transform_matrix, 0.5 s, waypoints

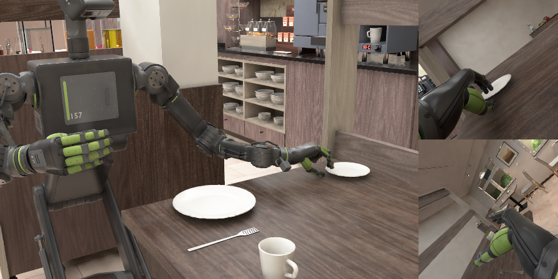R 545 -110 289, 4 99 15, 98 -7 17, 96, tips 15 -12 123, 21 106 124, 4 106 125, -13 107 122, -28 104 102. L 417 644 25, 17 68 -71, -17 -69 -71, 20, tips 15 -29 124, 23 -65 126, 6 -65 125, -10 -40 66, -22 -39 59. Camera 1435 -351 524, -84 47 -27, 50 87 -3
right matrix: -0.176 0.983 0.043 0.545 -0.136 -0.067 0.988 -0.110 0.975 0.168 0.146 0.289; gripper: 0.096; thumb: 0.015 -0.012 0.123; index: 0.021 0.106 0.124; middle: 0.004 0.106 0.125; ring: -0.013 0.107 0.122; little: -0.028 0.104 0.102
left matrix: 0.970 -0.171 0.174 0.417 -0.244 -0.687 0.685 0.644 0.002 -0.706 -0.708 0.025; gripper: 0.020; thumb: 0.015 -0.029 0.124; index: 0.023 -0.065 0.126; middle: 0.006 -0.065 0.125; ring: -0.010 -0.040 0.066; little: -0.022 -0.039 0.059

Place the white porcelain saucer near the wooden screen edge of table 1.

right matrix: -0.177 0.983 0.043 0.544 -0.137 -0.068 0.988 -0.111 0.975 0.169 0.146 0.289
left matrix: 0.970 -0.169 0.178 0.422 -0.245 -0.682 0.689 0.668 0.005 -0.711 -0.703 0.020; gripper: 0.022; thumb: 0.015 -0.027 0.125; index: 0.023 -0.065 0.125; middle: 0.006 -0.064 0.125; little: -0.021 -0.039 0.060
